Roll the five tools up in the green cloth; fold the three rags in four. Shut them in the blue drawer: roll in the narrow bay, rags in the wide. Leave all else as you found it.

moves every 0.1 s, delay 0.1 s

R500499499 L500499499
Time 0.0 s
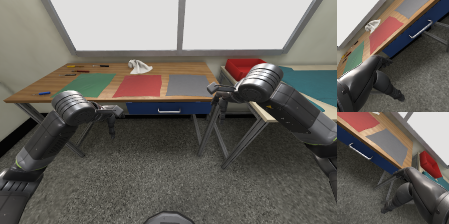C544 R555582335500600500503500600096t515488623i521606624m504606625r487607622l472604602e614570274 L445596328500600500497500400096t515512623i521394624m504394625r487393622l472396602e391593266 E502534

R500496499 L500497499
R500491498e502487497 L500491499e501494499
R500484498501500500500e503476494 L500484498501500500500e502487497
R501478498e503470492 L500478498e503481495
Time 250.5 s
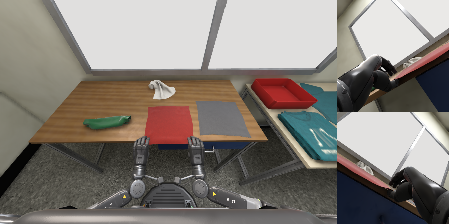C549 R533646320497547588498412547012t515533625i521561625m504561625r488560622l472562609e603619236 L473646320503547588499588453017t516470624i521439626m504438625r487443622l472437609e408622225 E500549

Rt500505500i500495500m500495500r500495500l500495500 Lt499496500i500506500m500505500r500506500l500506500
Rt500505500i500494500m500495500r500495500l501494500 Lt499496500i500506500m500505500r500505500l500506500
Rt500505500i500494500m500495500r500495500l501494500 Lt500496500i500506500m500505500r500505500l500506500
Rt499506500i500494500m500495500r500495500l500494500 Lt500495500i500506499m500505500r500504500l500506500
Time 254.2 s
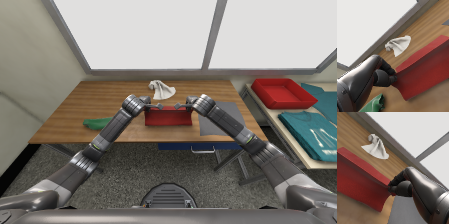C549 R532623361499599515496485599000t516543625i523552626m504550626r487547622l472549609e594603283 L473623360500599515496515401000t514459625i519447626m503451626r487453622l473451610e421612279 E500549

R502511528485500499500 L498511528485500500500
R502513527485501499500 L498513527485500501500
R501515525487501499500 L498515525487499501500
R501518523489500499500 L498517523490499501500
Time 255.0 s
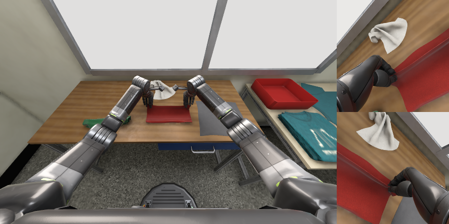C549 R532636381500597477496523597000t516544625i523552626m504550626r487547622l472549609e573592300 L473637380499597476496476403000t514459625i519447626m503451626r487453622l473451610e438597298 E500549

R502513510495500499500 L498512510496500500500
R502509506497500499500 L498509507497500500500
R502505503 L497505503
hold
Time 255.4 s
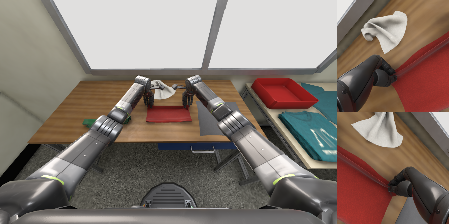C550 R532642385501595469496531595000t516544625i523552626m504550626r487547622l472549609e565586304 L473642384500595469496469405000t514459625i519447626m503451626r487453622l473451610e444590302 E500549

R502500499500501499500
hold
hold
R502499499
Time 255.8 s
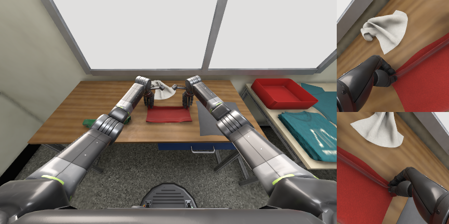C549 R532643386501595469496531595000t516544625i523552626m504550626r487547622l472549609e563586305 L473643385500595469496469405000t514459625i519447626m503451626r487453622l473451610e444590303 E500549

R502498500t501518493i497489495m500496497r500504500l499504500 L498499500t503484493i501512495m501503497r500496500l499497500
Rt500500498i499505500m500508499r499514502l498514501 L498498500t502500498i502498499m501491500r499487501l498488501
R503498500t499483499i499514499m500517499r500521500l499520501 L498497500t501515500i502489500m501479502r500482501l499481500
R503498500t500479499i499515499m500515499r500515500l500515500 Lt500518501i501488499m501484500r500482501l501482500
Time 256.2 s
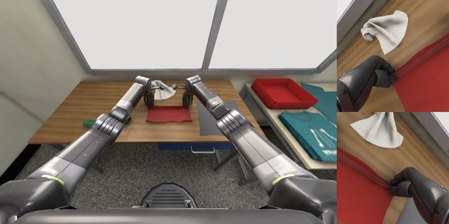C550 R533643386501595469497531595002t516541624i522558626m504558625r487559623l471562610e563585305 L473643385499595469497469405003t515461623i520443626m504442626r487442622l471440610e445589303 E500549

R501498500500500500500t499481500i499513499m500512500r501508499l501507499 L499498500t500517501i501486499m500488499r501490499l501489499
R499498499t500492500i499506500r500505499l502505499 L500498500t500507500i500493499m500496498r501494499l501495499
R500497499 L501497500m500498499
R500497500
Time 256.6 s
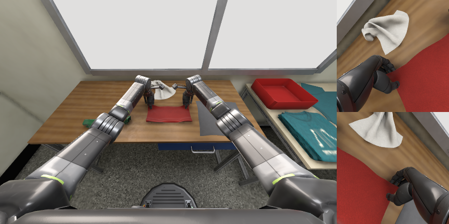C550 R533642386501595469497532595031t515524624i521570625m504569625r487568622l472570609e563585305 L472642386499595469497469405030t515476624i521431625m504431625r488431622l472429609e445589303 E500549

Ri500499500l500501500 L500498499
L499498499
hold
hold
hold
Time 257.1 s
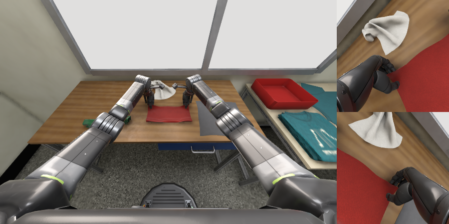C550 R533642387501595469497531595031t515524624i521569625m504570625r487570621l473572609e563584305 L472642386499595469497469405031t515476624i521431625m504431625r488430622l473429609e445588304 E500549

hold
hold
R500497497 L500498497
R500497496 L500498496
L500498497
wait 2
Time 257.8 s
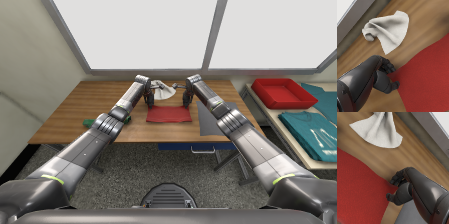C550 R533642386501595469497532595031t515524624i521569625m504570625r487570621l473572609e563585305 L472642385499595469497469405031t515476624i521431625m504431625r488430622l473429609e445589303 E500549

R500495500 L501496500
R500492501 L500492501
R500489503 L500488502
R500486503 L500486503
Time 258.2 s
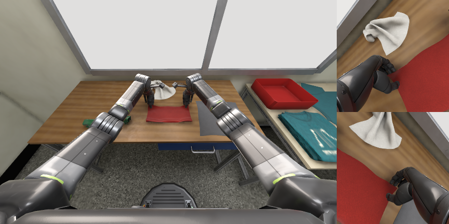C550 R533639387501595468497532595031t515524624i521569625m504570625r487570621l473572609e563583306 L472639386499595469497469405031t515476624i521431625m504431625r488430622l473429609e445587304 E500549

R501482500502500500500 L500482501502500500500
R502480496505500500500 L498480496505500500500
R504481490509500500500 L496481489508500500500
R503481485511500501500 L496482485511500500500
